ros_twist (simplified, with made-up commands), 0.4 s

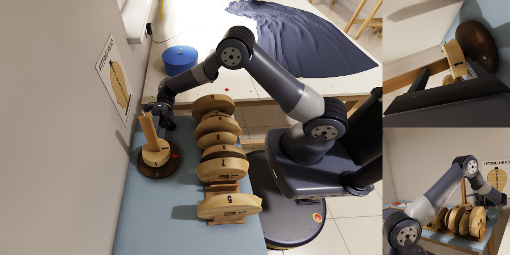R 619 -29 69, 19 95 -23, -6 -23 -97, 90. Base. Camera 489 367 627, 0 -62 -79, -100 4 -3

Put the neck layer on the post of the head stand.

twist: {linear: {x: 0.000, y: -0.001, z: -0.024}, angular: {x: -0.03, y: 0.00, z: 0.00}}
gripper: {position: 0.090}
cmd_vel: {linear: {x: 0.000, y: 0.000}, angular: {z: 0.000}}
